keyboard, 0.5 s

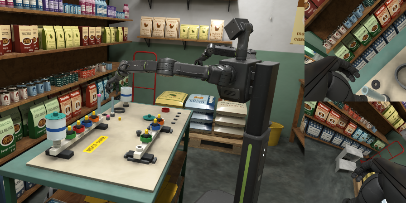R 397 333 2191, 0 100 0, -65 0 76, 43, tips 12 12 104, 20 67 105, 6 67 106, -8 33 56, -18 33 50. L -230 425 1643, 0 100 1, 94 0 -33, 36, tips 12 -15 105, 20 -63 105, 5 -63 106, -8 -34 55, -18 -33 50. Base. Camera 598, 1 28 96, 100 -5 0

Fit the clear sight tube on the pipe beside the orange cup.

R> x1 L> a1 f18 s1 k1
